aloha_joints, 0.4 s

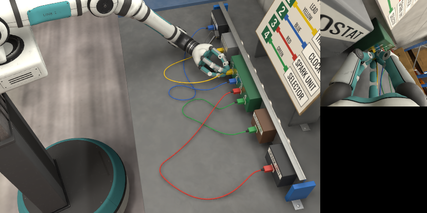R joints -1 90 52 78 -71 51, 787 -220 57, 37 -92 -14, -93 -38 3, 11, tips 0 -9 144, 12 -1 147, 9 13 146, -10 12 147, -13 -2 148. Torso joints 822. Base. Camera 230 -938 1016, 21 56 -80, 90 -43 -7
[-0.014, 1.577, 0.900, 1.365, -1.232, 0.886, 0.07, 0.000, -0.009, 0.144, 0.012, -0.001, 0.147, 0.009, 0.013, 0.146, -0.010, 0.012, 0.147, -0.013, -0.002, 0.148, 0.822, 0.000, 0.000, 0.000]

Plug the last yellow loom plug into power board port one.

[-0.014, 1.560, 0.933, 1.355, -1.230, 0.906, 0.00, 0.000, -0.006, 0.142, -0.003, 0.001, 0.139, 0.003, 0.004, 0.140, 0.000, 0.000, 0.139, 0.002, 0.000, 0.139, 0.822, 0.000, 0.000, 0.000]
